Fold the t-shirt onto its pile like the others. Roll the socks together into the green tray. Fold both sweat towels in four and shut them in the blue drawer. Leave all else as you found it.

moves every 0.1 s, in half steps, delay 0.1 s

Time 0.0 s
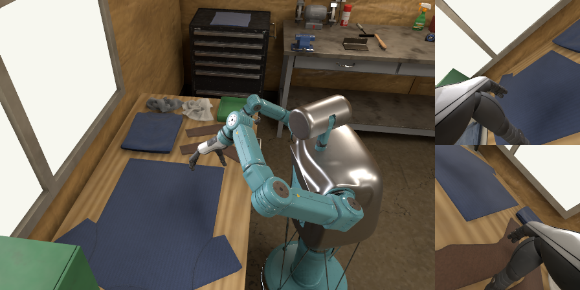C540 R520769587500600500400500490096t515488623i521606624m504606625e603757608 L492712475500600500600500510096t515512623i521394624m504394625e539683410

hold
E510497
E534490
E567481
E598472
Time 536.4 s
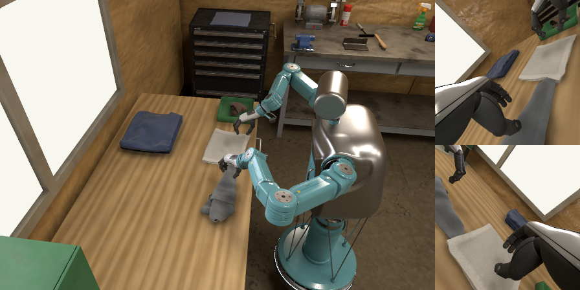C540 R532757583483599500402483499035t515522624i521572625m504572625e597710650 L513761513489599511571515431041t515481624i522425625m504425626e551708422

R490478482494500502500 L469500441492536496500e527498467
R490480484492500503500 L468500439492536496500
R493480486488500502500 L468502437492536496500
R492480484486500503500 L469504435492536496500
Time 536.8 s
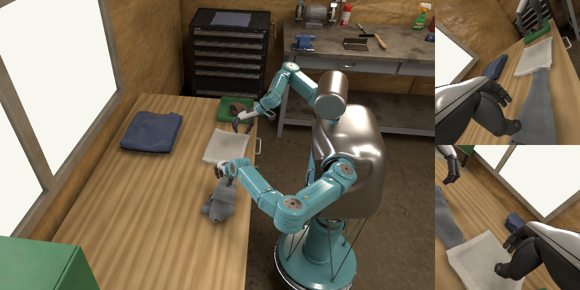C540 R531752580482598496402482499035t515522624i521572625m504572625e595708649 L507760501495600508552510415042t515481624i522425625m504425626e557708414

R490482484485500505500 L469506435492538496500
R490484484483500506500 L469508435490538497500
R493484486479500505500 L471508436491538499500
R492484484479500505500 L472508438493536498500
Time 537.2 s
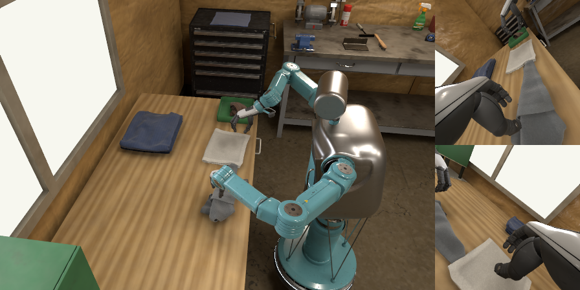C540 R528748576478596485402478502035t515522624i521572625m504572625e595709649 L500762486499600504528504404042t515481624i522425625m504425626e557712413

R492484482479500505500 L473508440496536499500e484506516
R490484482479502505500t500499500 L471510442496534499500
R490482482479502505500 L473512448496534499500
R488480479476502504500t500498500i500501500m500501500e500500500 L477516451496532501500
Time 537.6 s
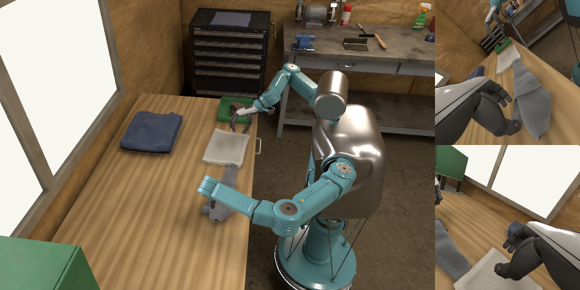C540 R527745571475592470403475506036t515522624i521572625m504572625e597710650 L495763474500600501503501400042t515481624i522425625m504425626e555714415

R488480477474502505500t500499500 L480524454498530501500
R487480475473502503500t500498500i500502500m500502500 L480530456500530500500
R488482477475502502500t500499500 L483530464500526500500
R488486479477502502500t500499500 L486530471498522501500
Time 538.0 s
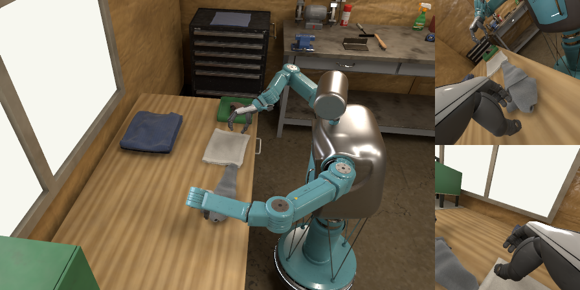C540 R524740566472584454404475512039t515520624i521573625m504574625e596711650 L490768464500600501481501402042t515481624i522425625m504425626e550717421

R492488484484502501500 L491522480498516501500
R496492489490502501500 L494514487498510501500
hold
R499498498498500501500 L499502498
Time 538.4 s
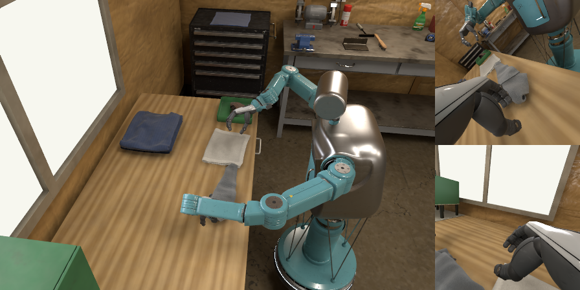C540 R522738563471579446404475516040t515520624i521574625m504574625e595713649 L488772461500600500471500404042t515481624i522425625m504425626e546720427

R500500500 L500500500500500500500
hold
hold
L502500499500496500500
L503498501500492500500t500501500i500499500m500499500
